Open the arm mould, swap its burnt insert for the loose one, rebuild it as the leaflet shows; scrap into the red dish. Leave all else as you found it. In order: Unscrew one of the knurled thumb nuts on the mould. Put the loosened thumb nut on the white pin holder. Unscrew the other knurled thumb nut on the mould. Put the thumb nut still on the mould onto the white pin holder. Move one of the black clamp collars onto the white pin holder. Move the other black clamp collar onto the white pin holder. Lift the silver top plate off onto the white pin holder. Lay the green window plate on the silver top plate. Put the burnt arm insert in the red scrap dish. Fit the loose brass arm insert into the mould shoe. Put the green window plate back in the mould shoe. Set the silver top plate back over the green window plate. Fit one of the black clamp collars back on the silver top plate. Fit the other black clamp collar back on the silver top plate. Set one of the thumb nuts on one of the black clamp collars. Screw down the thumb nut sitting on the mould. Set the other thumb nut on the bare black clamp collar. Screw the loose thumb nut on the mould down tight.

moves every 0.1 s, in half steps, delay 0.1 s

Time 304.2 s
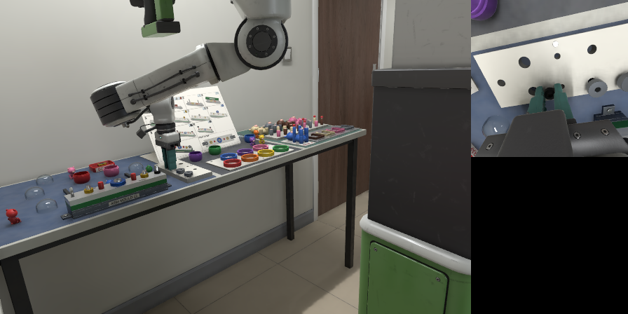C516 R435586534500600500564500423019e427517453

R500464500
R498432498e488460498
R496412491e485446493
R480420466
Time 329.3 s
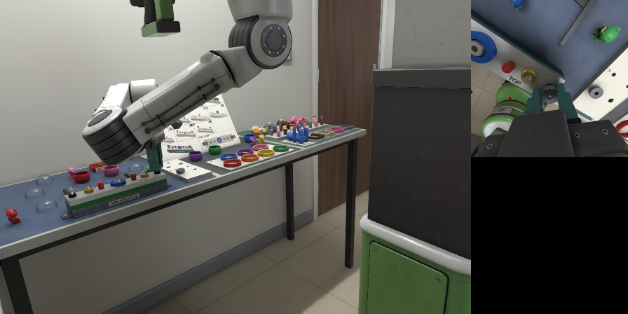C516 R433574496500600500540500592028e436526414

R500500498500624500500e482454497
R500500498500622502500
R500500498500622502500
R500500498500624502500
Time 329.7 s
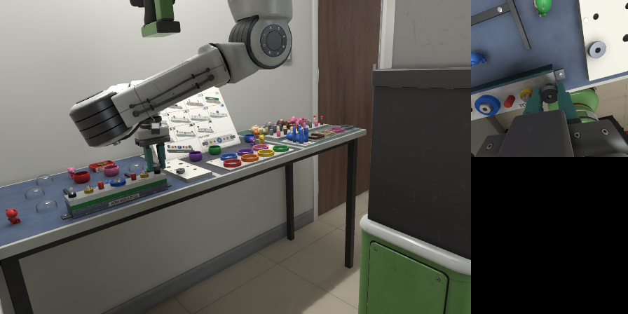C516 R434574496500600500596500526027e432517413

R500500500500624500500e486458501
R500500500500624502500
R500500500500624502500
R500500500500624502500
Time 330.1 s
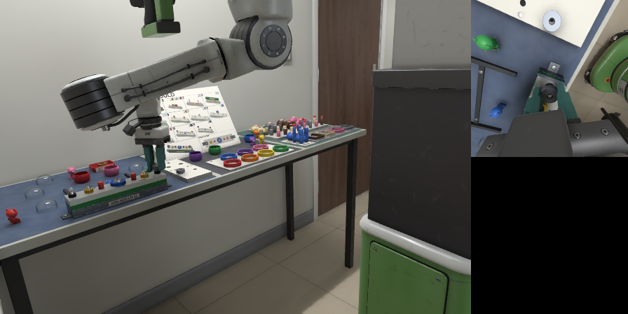C516 R434574496500600500587500450027e430510414

R500500498500624500500e491464503
R500500498500624500500
R500500498500624500500
R500500500500622500500e500502498
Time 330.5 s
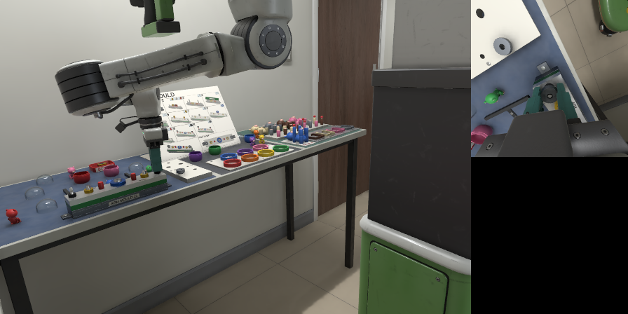C516 R433574496500600500515500401027e428503415

R500500500502620500500
R500500498502618500500
R500500498500614500510e500498500
R500500498500580500509
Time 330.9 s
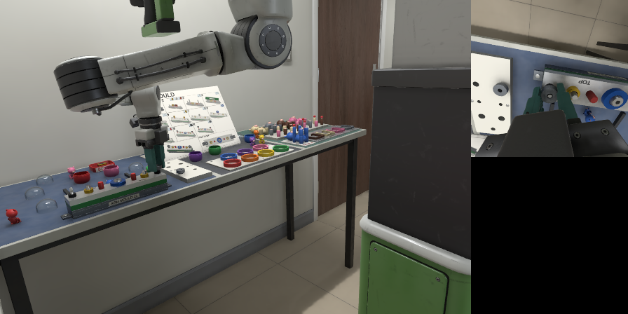C516 R433574496500600500434500425027e428503415

hold
hold
R500500498500500500500
hold
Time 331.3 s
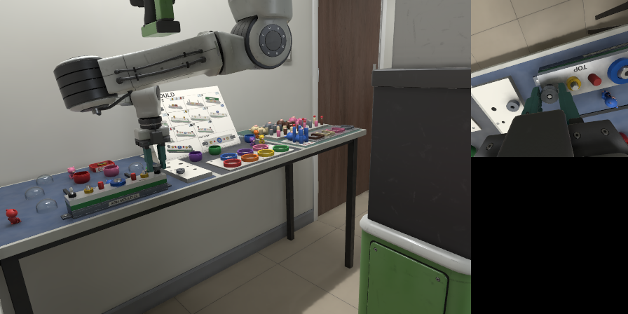C516 R433574496500600500417500444036e428503414

hold
hold
R500498500500450500500
R500498500500400500500
R500500500500378500500
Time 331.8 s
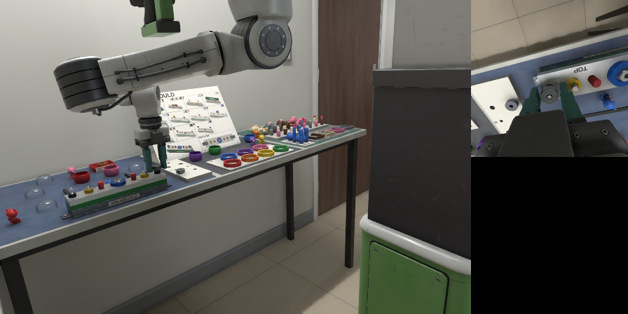C516 R433574496500600500442500419036e429506414

R500500500500376500500
R500498500500376500500e509530497
R500498500500376500500
R500500500500376500500
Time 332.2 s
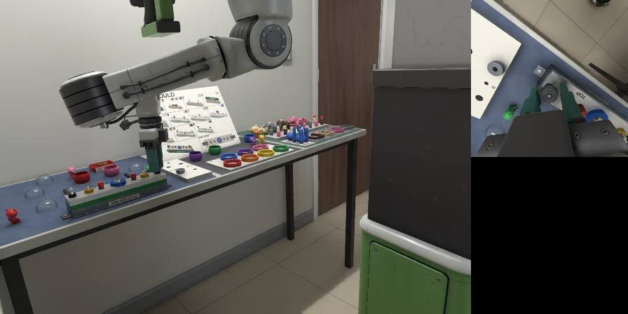C516 R433574496500600500516500401036e431513413

R502500500500376500500e510534502
R502498500500378500500
R500498500500378500500
R500500500500376500500
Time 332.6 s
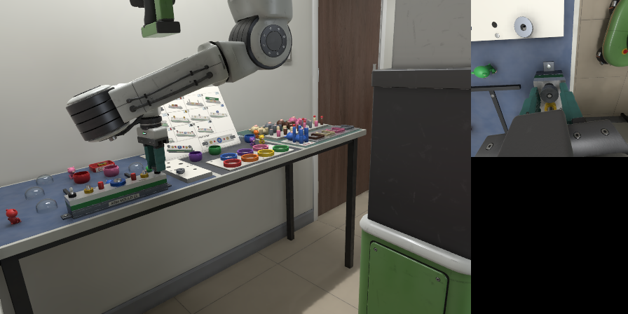C516 R433574496500600500592500461036e434521413

R500500500500376500500
R500500500500376500500e517540507
R500500500500376500500
R500500500500376500500
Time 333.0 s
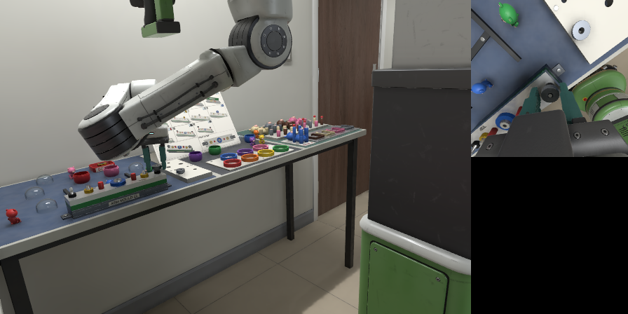C516 R433574496500600500592500538036e438530414

R502500500500376500500e522546514
R502498500500378500500
R500498500500378500500
R500500500500376498500e527548519
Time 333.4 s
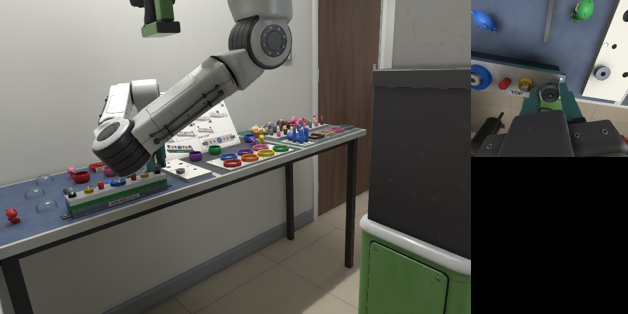C516 R434573496500600500528500596036e443541418

R500500500500376500500e521534516
R500500500500376500500e511516508
R500500500500376500500e504504503
R500500500500376500500e500500500
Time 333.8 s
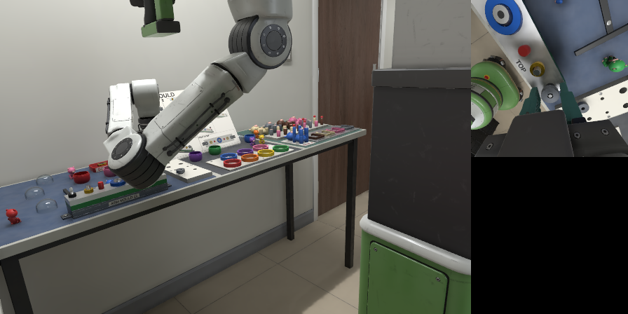C516 R433574496500600500442500581036e446545420

R500498500500386500464e498498500
R500498500500428500500
R500500500500472500500
R502500500
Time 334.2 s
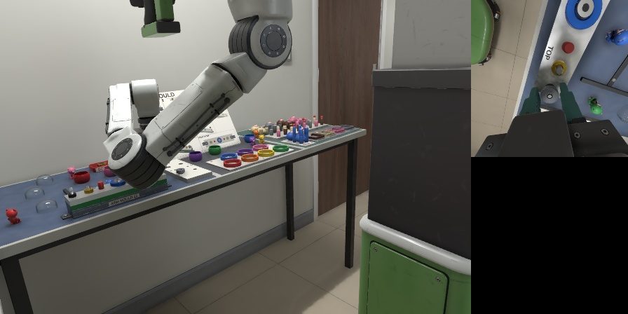C516 R433573496500600500404500529036e446546420

hold
hold
hold
hold
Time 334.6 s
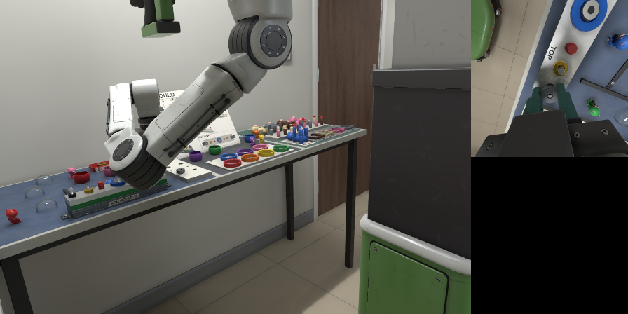C516 R433574496500600500404500528028e446546420

R500500500500508500500
R500500500500550500500e484474489
R500500500500594500500
R500500500500618500500e471448481
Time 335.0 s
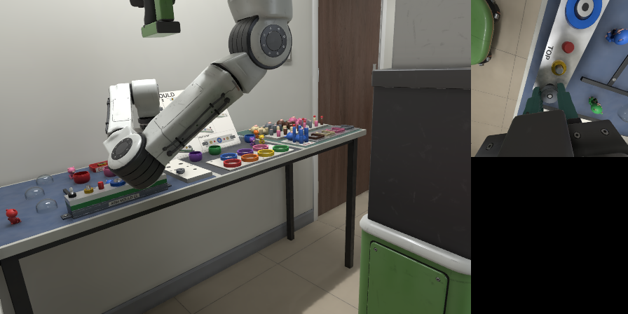C516 R433574496500600500414500550028e443541418

R500500500500624500500
R500500500500624500500
R500500498500624500500e474448487
R500500498500624500500
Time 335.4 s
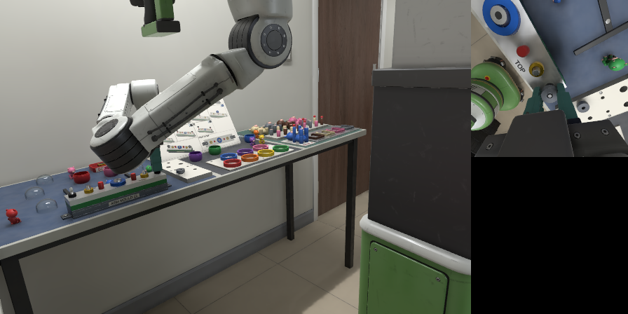C516 R433574496500600500485500599027e438531415

R500500498500622500500
R500500498500622502500e481454494
R500500498500624502500
R500500498500624500500
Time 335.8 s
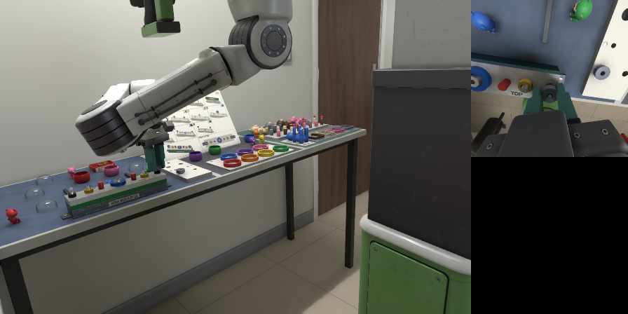C516 R433574496500600500568500574027e434521414

R500500498500624500500
R500500498500624502500e486456498
R500500498500624502500
R500500498500624502500
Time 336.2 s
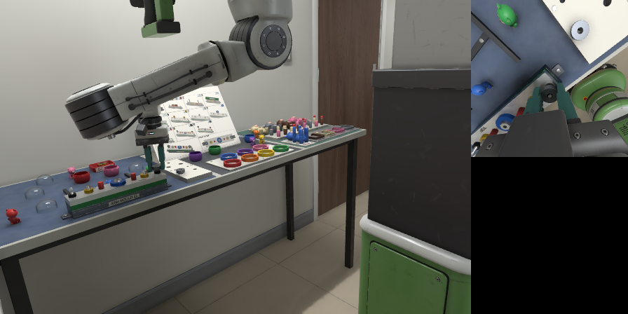C516 R434574496500600500598500481027e431513413

R500500498500624502500
R500500498500624502500
R500500498500624500500e491466504
R498500498500624500500
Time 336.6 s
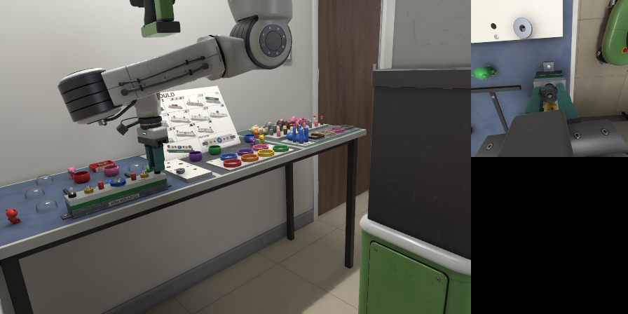C516 R434574496500600500547500412027e429506414

R500500498502624500500
R500500498502622500500e502502498
R500500500502620500500
R500500500500618500500
